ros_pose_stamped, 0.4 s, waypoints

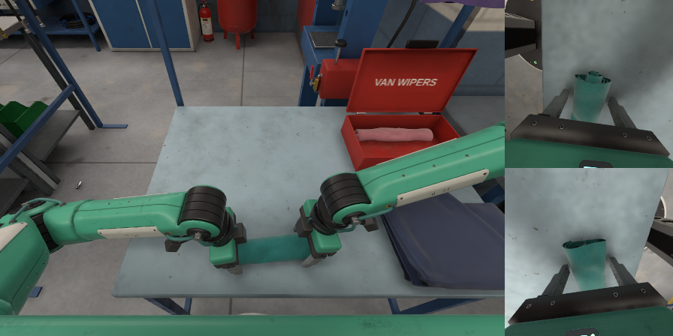R 351 -123 19, -2 20 -98, -99 -11 0, 78. L 335 38 17, 2 -21 -98, 99 10 0, 78. Base. Head 0 50. Camera 131 0 576, 64 0 -77, 0 -100 0
right_pose: {position: {x: 0.3505, y: -0.1233, z: 0.0190}, orientation: {x: -0.740, y: 0.665, z: 0.076, w: 0.067}}
right_gripper: {position: 0.0783}
left_pose: {position: {x: 0.3349, y: 0.0385, z: 0.0172}, orientation: {x: 0.666, y: 0.738, z: -0.072, w: 0.080}}
left_gripper: {position: 0.0776}
base: {forward: 0.0000, left: 0.0000, turn_left: 0.000}
head: {pan: -0.001, tilt: 0.874}

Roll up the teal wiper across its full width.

right_pose: {position: {x: 0.3505, y: -0.1233, z: 0.0146}, orientation: {x: -0.740, y: 0.664, z: 0.076, w: 0.068}}
left_pose: {position: {x: 0.3354, y: 0.0381, z: 0.0136}, orientation: {x: 0.666, y: 0.738, z: -0.072, w: 0.081}}
base: {forward: 0.0000, left: -0.0001, turn_left: 0.000}
head: {pan: -0.001, tilt: 0.873}
